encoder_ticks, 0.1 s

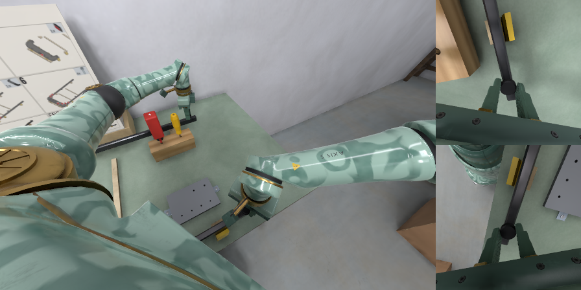R joints 111 -4 -119 114 -108 68 -82, 305 39 93, 0 0 -100, 3 100 0, 26. L joints 75 53 -67 61 -137 105 98, 559 475 93, 0 0 -100, 82 57 0, 26. Torso joints 300. Base. Head 32 50. Camera 147 41 551, 54 34 -77, 53 -85 0
3317,2005,697,3346,815,2823,1110,26,2903,2652,1285,2746,489,3239,3163,26,300,0,0,2048,2413,2617

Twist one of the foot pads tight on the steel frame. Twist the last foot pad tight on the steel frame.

3288,2018,720,3344,784,2867,1423,0,2927,2658,1237,2749,526,3217,2850,0,300,0,0,2048,2412,2617
